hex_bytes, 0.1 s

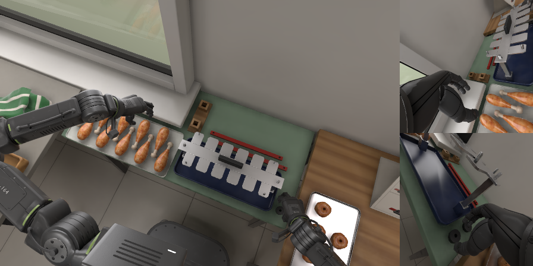R 259 1030 117, 1 100 1, -3 -1 100, 42, tips 13 12 104, 20 66 106, 5 67 106, -9 34 56, -18 33 50. L -201 872 382, 0 100 0, -84 0 -54, 42, tips 12 -12 104, 20 -66 106, 5 -67 105, -8 -34 56, -18 -33 51. Base. Camera 1839, -2 93 35, 100 2 0

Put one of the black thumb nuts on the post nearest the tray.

80C8028878008008007A08008008008008008008008008008008008008008008008008008008008008007D3800800800800800800800800800800800800800800800800800800
